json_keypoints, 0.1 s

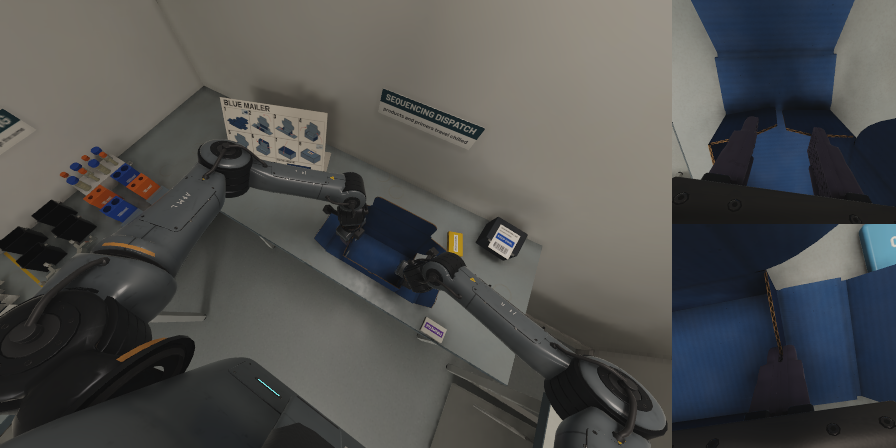R 470 -107 859, 27 0 -96, 0 -100 0, 2. L 474 129 892, 5 -3 -100, 98 -20 6, 50. Base. Camera 209 30 1666, 33 20 -92, 53 -85 0
{"right": {"points": [437.1, -107.7, 974.8, 470.1, -96.1, 859.5, 470.1, -118.2, 859.4]}, "left": {"points": [467.4, 133.5, 1012.0, 508.3, 122.1, 894.4, 439.6, 136.6, 890.2]}, "base": [0.0, 0.0, 0.000]}

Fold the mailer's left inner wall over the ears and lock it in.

{"right": {"points": [436.5, -108.5, 968.9, 469.3, -98.1, 853.5, 469.4, -118.1, 853.4]}, "left": {"points": [466.5, 162.5, 1019.4, 500.5, 143.1, 901.3, 442.2, 174.5, 897.9]}, "base": [0.0, 0.2, 0.000]}
